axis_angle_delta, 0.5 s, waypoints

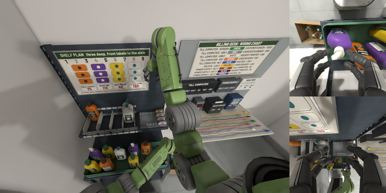R 647 -117 1386, 40 6 -91, 0 -100 -6, 45, tips 18 -30 147, 18 30 146, -18 30 147, -18 -30 147. L 411 -177 837, 22 -1 -97, 6 100 1, 34, tips 18 26 146, 18 -25 147, -18 -26 146, -18 26 147. Base. Camera 119 -11 1694, 75 -8 -65, -11 -99 0

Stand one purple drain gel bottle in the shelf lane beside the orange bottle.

right position: -0.1 0.0 0.0; gripper: 4.5; index: 0.0 0.0 0.0; middle: 0.0 0.0 0.0; ring: 0.0 0.0 0.0
left position: 0.0 0.2 -0.2; rotation: -0.20 -0.17 -0.96 0.6; gripper: 1.9; thumb: 0.0 -0.8 0.0; index: 0.0 0.6 -0.1; middle: 0.0 0.9 0.0; ring: 0.0 -0.9 0.0
base: 0.0 0.0 0.0
